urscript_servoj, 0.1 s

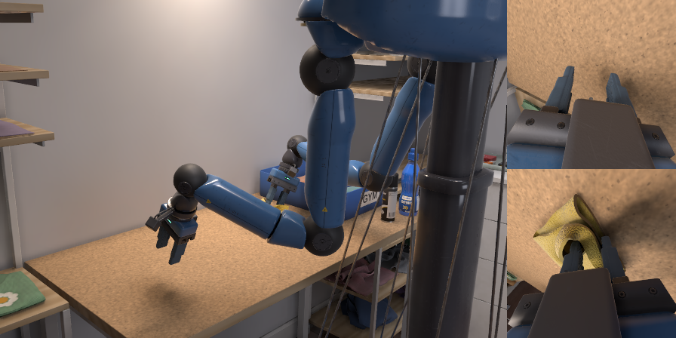R joints 2 16 87 27 -98 32, 554 -128 39, 8 45 -89, -46 -77 -43, 30. L joints 40 -7 124 16 -97 -126, 398 403 86, 42 0 -91, -91 1 -42, 49. Torso joints 636. Base. Camera -602 1085 615, 69 -67 -26, -69 -72 1
servoj([0.0273, 0.2873, 1.5098, 0.4705, -1.7036, 0.5624]) # right
rq_move(174) # right
servoj([0.6968, -0.1199, 2.1673, 0.2775, -1.7010, -2.1948]) # left
rq_move(123) # left
set_torso([0.636])
set_base([0.000, 0.000, 0.0000])

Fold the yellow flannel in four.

servoj([0.0286, 0.3181, 1.4682, 0.4709, -1.7016, 0.5603]) # right
rq_move(163) # right
set_base([0.000, 0.000, 0.0005])
